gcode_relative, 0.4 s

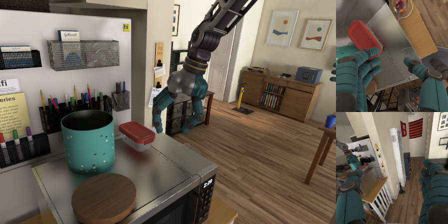R 607 -96 660, 37 92 -7, 90 -38 -20, 202, tips 0 -119 232, 37 116 235, 0 116 235, -37 116 235. L 317 711 444, 4 24 -97, 16 -96 -24, 80, tips 0 56 232, 37 -52 234, 0 -52 234, -37 -52 234. Camera -453 718 825, 92 2 -39, 5 -100 7

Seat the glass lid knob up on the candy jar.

T1 G91 G1 X-0.2 Y-0.9 Z0.0
T2 G91 G1 X-12.4 Y-64.8 Z-17.8 A4.5 B3.4 C-15.6 S58.5
T2 M100 (thumb) 0.0 -2.6 0.1
T2 M100 (index) 0.0 3.4 0.1
T2 M100 (middle) 0.0 3.4 0.1
T2 M100 (ring) 0.0 2.9 1.2
